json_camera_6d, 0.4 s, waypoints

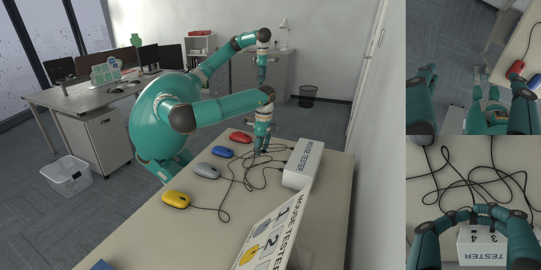R 228 68 867, 6 87 49, 51 -44 73, 7, tips 0 -14 129, 12 8 131, -12 13 130. L 320 -289 1195, 8 87 48, -26 49 -83, 126, tips 0 75 145, 12 -74 147, -12 -74 147. Base. Camera 589, -8 -87 -48
{"right": {"position": [0.228, 0.068, 0.867], "rotation": [-0.856, -0.210, 0.473, 0.514, -0.445, 0.734], "gripper": 0.007, "thumb": [0.000, -0.014, 0.129], "index": [0.012, 0.008, 0.131], "middle": [-0.012, 0.013, 0.130]}, "left": {"position": [0.320, -0.289, 1.195], "rotation": [0.962, 0.060, -0.265, -0.260, 0.487, -0.834], "gripper": 0.126, "thumb": [0.000, 0.075, 0.145], "index": [0.012, -0.074, 0.147], "middle": [-0.012, -0.074, 0.147]}, "base": [0.000, 0.000, 0.000]}

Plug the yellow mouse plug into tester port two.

{"right": {"position": [0.301, 0.041, 0.927], "rotation": [-0.876, -0.185, 0.446, 0.481, -0.424, 0.768], "gripper": 0.000, "thumb": [0.000, 0.001, 0.120], "index": [0.012, -0.004, 0.123], "middle": [-0.012, 0.001, 0.124]}, "left": {"position": [0.319, -0.289, 1.195], "rotation": [0.962, 0.060, -0.265, -0.260, 0.486, -0.834], "gripper": 0.126, "thumb": [0.000, 0.075, 0.145], "index": [0.012, -0.074, 0.147], "middle": [-0.012, -0.074, 0.147]}, "base": [0.000, 0.000, 0.000]}
